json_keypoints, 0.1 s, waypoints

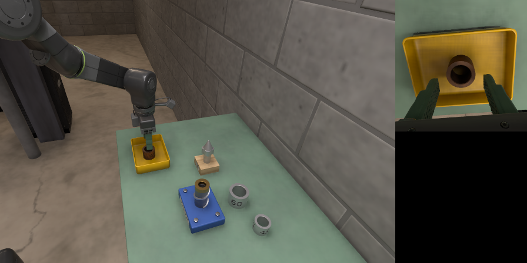R 568 330 78, 0 0 -100, -18 -98 0, 58. Camera 388 -299 600, 42 68 -60, 87 -49 5
{"arm": {"points": [567.5, 329.6, 198.5, 574.6, 368.0, 78.6, 560.5, 291.7, 78.4]}}

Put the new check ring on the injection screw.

{"arm": {"points": [571.9, 321.0, 222.9, 579.2, 362.1, 102.9, 563.9, 279.9, 102.9]}}
